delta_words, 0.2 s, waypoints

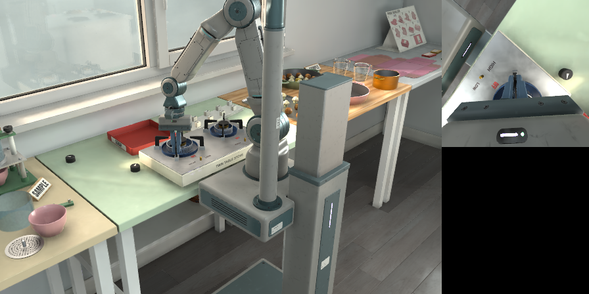R -168 695 1397, -1 99 -16, -100 0 4, 5. Base. Camera 795, -1 44 90, 100 1 0

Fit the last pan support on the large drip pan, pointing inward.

R down 1 tipaway 0 close 5 B500500500
